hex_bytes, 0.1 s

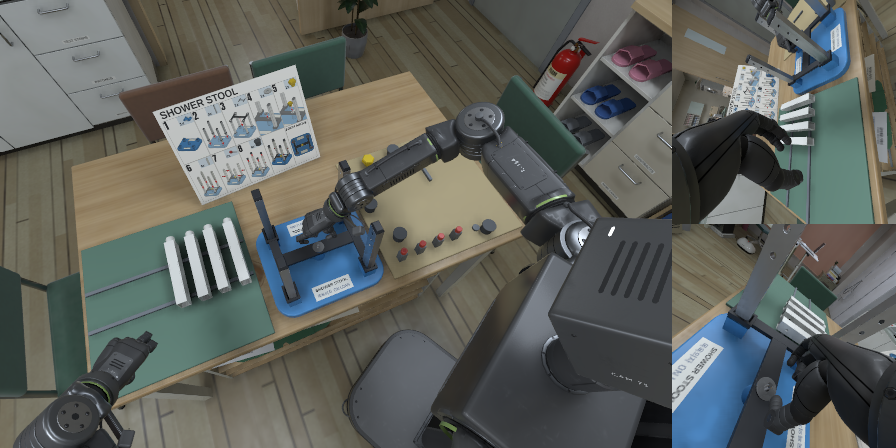R -35 828 387, 1 100 -5, -98 0 -22, 29, tips 13 11 91, 13 67 92, 5 37 62, -9 34 54, -18 33 49. L -357 691 76, -33 94 12, -38 -1 -92, 35, tips 13 -16 105, 20 -63 106, 5 -63 106, -8 -34 56, -18 -33 50. Base. Camera 1683, 2 88 47, 100 -2 0

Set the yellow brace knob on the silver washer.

800800800800800800A528008008008008008008008008008017EE81080080080080080080080080080091E800800800800800800800800800800800800800800800800800800
